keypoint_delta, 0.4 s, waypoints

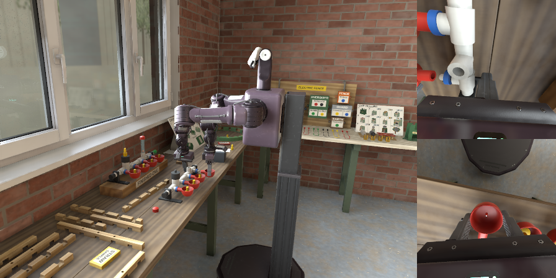R 20 639 1591, 0 100 0, -4 0 -100, 58. L -124 646 1639, 8 97 25, -95 0 32, 0. Base. Camera 692, 1 27 96, 100 -2 0

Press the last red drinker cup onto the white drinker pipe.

R497502501500499490498499510 L503500499 B500500500
